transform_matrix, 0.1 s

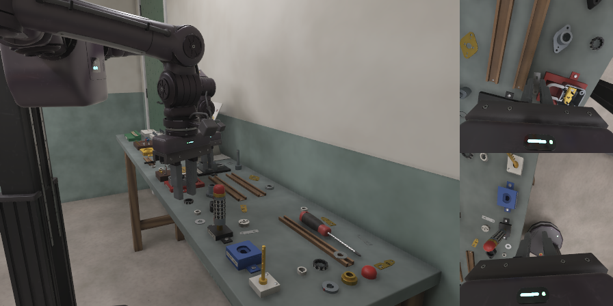R 382 -360 171, 0 0 -100, -77 -64 0, 23. L 448 135 71, 5 -11 -99, -84 -54 2, 12. Base. Camera 409 -974 411, 10 96 -26, 99 -11 -1
right matrix: 0.642 -0.767 0.002 0.382 -0.767 -0.642 0.002 -0.360 0.000 -0.002 -1.000 0.171; gripper: 0.023
left matrix: 0.540 -0.840 0.051 0.448 -0.834 -0.542 -0.106 0.135 0.117 0.015 -0.993 0.071; gripper: 0.012
base: 0.000 0.000 0.000

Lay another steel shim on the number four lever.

right matrix: 0.641 -0.767 0.002 0.382 -0.767 -0.641 0.001 -0.360 0.000 -0.002 -1.000 0.171
left matrix: 0.376 -0.925 0.051 0.417 -0.916 -0.380 -0.130 0.131 0.139 0.002 -0.990 0.070; gripper: 0.009
